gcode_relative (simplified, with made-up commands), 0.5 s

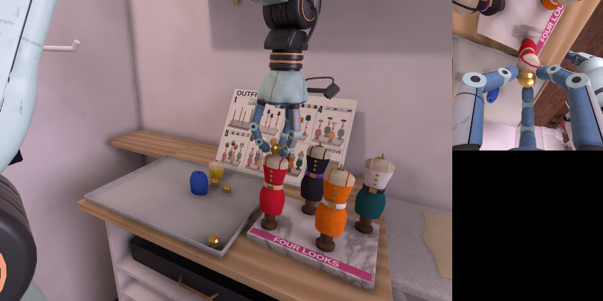R 353 -288 212, -1 0 -100, -87 49 1, 28, tips 0 -23 147, 19 11 146, -18 11 146. Base. Camera -143 -244 385, 93 11 -36, 13 -99 3

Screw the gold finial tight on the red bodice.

G91 G1 X0.2 Y-1.0 Z0.3 A0.5 B0.0 C27.8 S35.9
M100 (thumb) 0.0 -2.3 0.3
M100 (index) 3.3 1.1 0.7
M100 (middle) -3.4 2.4 0.0
